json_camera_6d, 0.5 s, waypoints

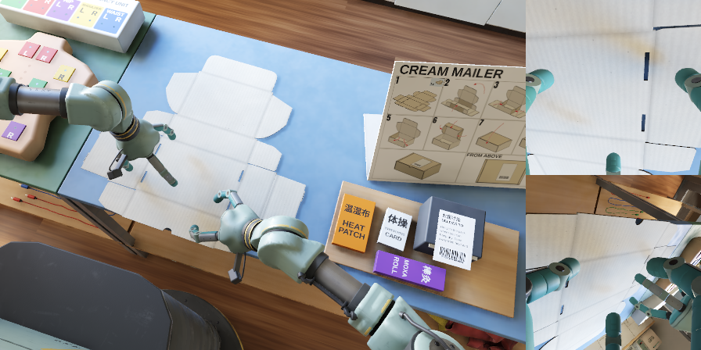R -103 98 870, -58 -7 81, -59 -65 -48, 74, tips 0 -45 146, 39 22 146, -39 23 146. L -250 -33 970, 18 40 90, -98 19 12, 128, tips 0 73 147, 62 -36 147, -62 -36 147. Base. Camera 921, 1 -40 -92
{"right": {"position": [-0.103, 0.098, 0.870], "rotation": [-0.557, 0.759, -0.335, -0.592, -0.647, -0.481], "gripper": 0.074, "thumb": [0.000, -0.045, 0.146], "index": [0.039, 0.022, 0.146], "middle": [-0.039, 0.023, 0.146]}, "left": {"position": [-0.250, -0.033, 0.970], "rotation": [0.123, 0.896, -0.428, -0.975, 0.189, 0.115], "gripper": 0.128, "thumb": [0.000, 0.073, 0.147], "index": [0.062, -0.036, 0.147], "middle": [-0.062, -0.036, 0.147]}, "base": [0.000, 0.000, 0.000]}

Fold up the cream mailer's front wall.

{"right": {"position": [-0.152, 0.115, 0.870], "rotation": [-0.506, 0.787, -0.353, -0.539, -0.608, -0.583], "gripper": 0.075, "thumb": [0.000, -0.046, 0.147], "index": [0.039, 0.022, 0.147], "middle": [-0.038, 0.022, 0.147]}, "left": {"position": [-0.212, -0.049, 1.010], "rotation": [0.225, 0.893, -0.390, -0.974, 0.203, -0.097], "gripper": 0.129, "thumb": [0.000, 0.073, 0.147], "index": [0.062, -0.036, 0.147], "middle": [-0.062, -0.036, 0.147]}, "base": [0.000, -0.001, 0.000]}
